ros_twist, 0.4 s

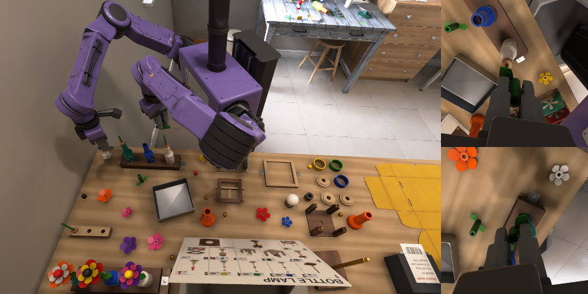R 501 0 185, 0 0 -100, 11 -99 0, 14. L 291 51 252, 0 0 -100, -95 -31 0, 14. Base. Camera 382 580 833, -32 -49 -81, -87 48 5

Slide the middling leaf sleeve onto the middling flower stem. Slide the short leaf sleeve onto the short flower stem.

right_twist: {linear: {x: 0.000, y: 0.000, z: 0.000}, angular: {x: 0.00, y: 0.00, z: 0.00}}
right_gripper: {position: 0.010}
left_twist: {linear: {x: 0.017, y: 0.039, z: -0.026}, angular: {x: 0.00, y: 0.00, z: 0.02}}
left_gripper: {position: 0.010}
cmd_vel: {linear: {x: 0.000, y: 0.000}, angular: {z: 0.000}}
